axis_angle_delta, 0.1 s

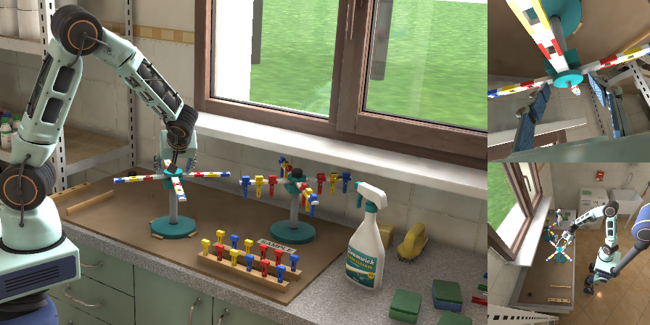R 489 121 1112, 30 65 -70, -90 43 1, 76. Base. Camera -347 -1251 1695, 59 74 -33, 79 -61 4

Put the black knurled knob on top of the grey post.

position: 0.0 -0.1 0.1
